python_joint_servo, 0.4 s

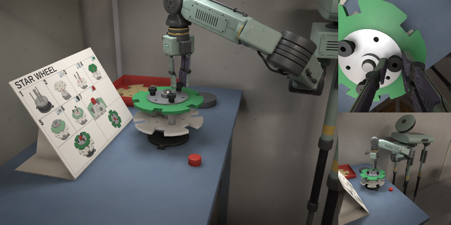R joints -81 113 69 99 -117 -105 -163, 630 196 1045, 0 0 -100, -68 -73 0, 25. Torso joints 609. Base. Camera 356 1204 1380, 27 -88 -39, -96 -29 -1
arm.servo_j([-1.422, 1.977, 1.204, 1.729, -2.049, -1.835, -2.844])
arm.gripper.move(0.025)
torso.move(0.609)
base.move(0.000, 0.000, 0.000)

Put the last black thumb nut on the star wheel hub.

arm.servo_j([-1.402, 1.938, 1.183, 1.734, -2.012, -1.869, -2.647])
arm.gripper.move(0.019)
